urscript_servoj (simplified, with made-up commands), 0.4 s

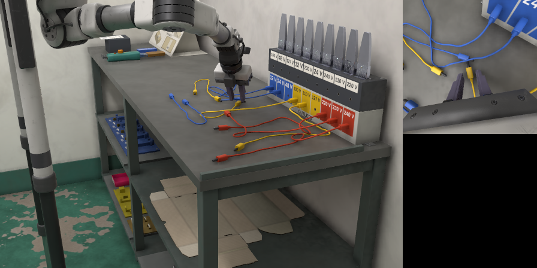R joints 62 102 -108 111 91 -44 8, 765 -12 32, 32 28 -91, 66 -75 0, 28. Torso joints 620. Base. Camera 22 -1338 489, 39 85 -36, 91 -42 -1
servoj([1.0769, 1.7730, -1.8873, 1.9440, 1.5899, -0.7742, 0.1356])
rq_move(189)
set_torso([0.620])
set_base([0.000, 0.000, 0.0000])

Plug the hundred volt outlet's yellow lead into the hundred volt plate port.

servoj([1.0420, 1.7417, -1.9210, 1.9135, 1.5469, -0.7550, 0.1572])
